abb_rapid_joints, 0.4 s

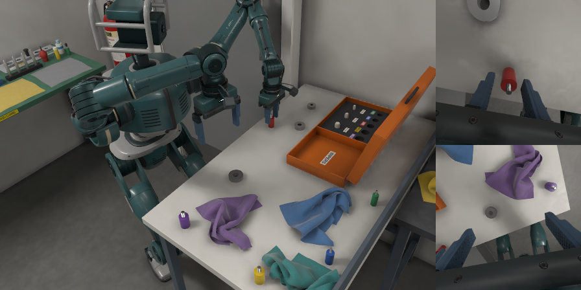R joints 129 11 -99 79 -52 97 -112, 417 1 280, 0 0 -100, 0 -100 0, 110. L joints 21 127 -39 141 104 -57 39, 232 384 45, -1 0 -100, 20 -98 0, 42. Torso joints 252. Base. Camera 1092 -467 879, -65 44 -62, 62 78 -9
T_ROB_R: MoveAbsJ [129.4,10.8,-98.6,79.3,-51.9,96.7,-112.1], vmax, fine, tool0;
T_ROB_R: g_MoveTo 110.0;
T_ROB_L: MoveAbsJ [20.8,126.6,-38.9,141.1,104.4,-56.8,39.1], vmax, fine, tool0;
T_ROB_L: g_MoveTo 42.0;
Set_torso [251.9];
Set_base [0.0,0.0,0.0];

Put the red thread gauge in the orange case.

T_ROB_R: MoveAbsJ [129.3,10.1,-98.7,78.6,-52.0,96.8,-112.3], vmax, fine, tool0;
T_ROB_L: MoveAbsJ [18.5,124.6,-39.9,141.0,100.6,-54.9,41.2], vmax, fine, tool0;
Set_base [-0.1,0.0,0.0];
